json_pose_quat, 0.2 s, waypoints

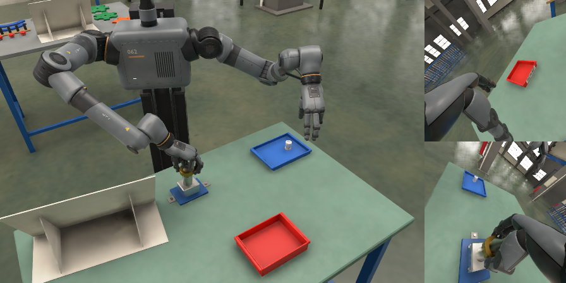R 457 113 120, 0 -1 -100, 13 99 -1, 45, tips 16 14 124, 26 76 124, 6 76 124, -13 41 59. L 462 519 283, 1 1 -100, -100 0 -1, 96, tips 17 13 122, 29 -106 123, 6 -107 125, -13 -40 67. Base. Camera 1374 169 960, -78 3 -62, 6 100 -3
{"right": {"position": [0.457, 0.113, 0.120], "rotation": [0.002, 0.065, 0.998, -0.004], "gripper": 0.045, "thumb": [0.016, 0.014, 0.124], "index": [0.026, 0.076, 0.124], "middle": [0.006, 0.076, 0.124], "ring": [-0.013, 0.041, 0.059]}, "left": {"position": [0.462, 0.519, 0.283], "rotation": [0.006, -0.706, 0.708, 0.001], "gripper": 0.096, "thumb": [0.017, 0.013, 0.122], "index": [0.029, -0.106, 0.123], "middle": [0.006, -0.107, 0.125], "ring": [-0.013, -0.040, 0.067]}, "base": [0.000, 0.000, 0.000]}

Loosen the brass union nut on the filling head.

{"right": {"rotation": [0.003, -0.343, 0.939, -0.006], "gripper": 0.031, "thumb": [0.019, 0.046, 0.116], "index": [0.025, 0.059, 0.121], "middle": [0.006, 0.058, 0.119], "ring": [-0.013, 0.042, 0.058]}, "left": {"position": [0.462, 0.519, 0.284], "rotation": [0.000, -0.707, 0.707, 0.000]}, "base": [0.000, 0.000, 0.001]}
